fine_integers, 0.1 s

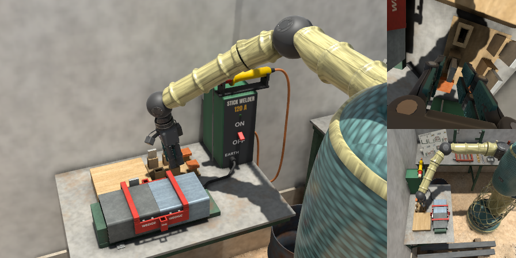R 875 -299 86, -8 -15 -98, 90 -44 -1, 34. Base. Camera -63 582 1049, 58 -61 -55, -73 -69 -1
87488,-29904,8643,25844,16118,-2356,3362,0,0,0

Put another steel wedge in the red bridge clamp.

87419,-29908,8626,25837,16122,-2350,148,24,0,0
